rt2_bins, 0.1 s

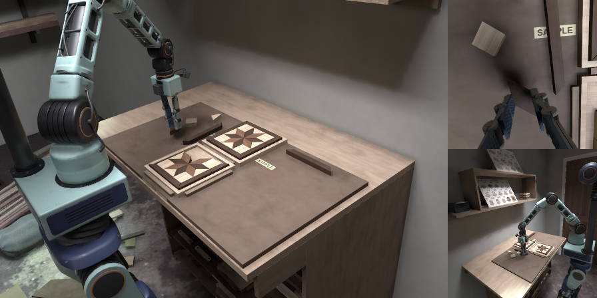R 449 265 82, 0 -1 -100, 17 -99 1, 30. Base. Camera -188 -957 736, 49 71 -50, 78 -61 -10

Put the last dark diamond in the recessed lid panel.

0 124 108 129 128 128 123 214 128 128 128
